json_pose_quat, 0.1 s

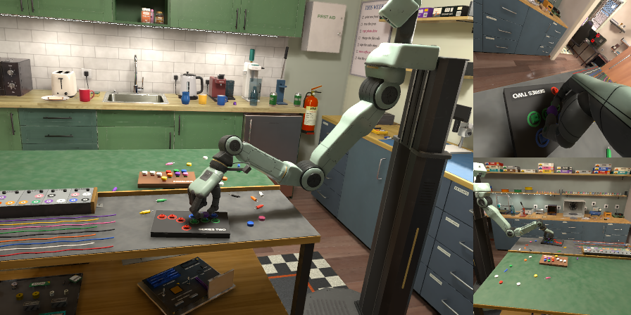R 694 263 37, 0 0 -100, 69 72 0, 9, tips 23 36 128, 24 74 130, 8 53 76, -14 51 68. Base. Camera 613 1391 630, -1 -95 -31, -100 -1 7
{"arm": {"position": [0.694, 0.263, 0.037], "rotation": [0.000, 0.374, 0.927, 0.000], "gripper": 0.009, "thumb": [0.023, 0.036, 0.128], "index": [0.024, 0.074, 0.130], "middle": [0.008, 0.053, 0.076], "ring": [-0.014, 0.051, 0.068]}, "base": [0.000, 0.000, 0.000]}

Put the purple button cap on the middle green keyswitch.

{"arm": {"position": [0.694, 0.263, 0.036], "rotation": [0.001, 0.374, 0.928, 0.001], "gripper": 0.000, "thumb": [0.023, 0.038, 0.127], "index": [0.024, 0.070, 0.128]}}
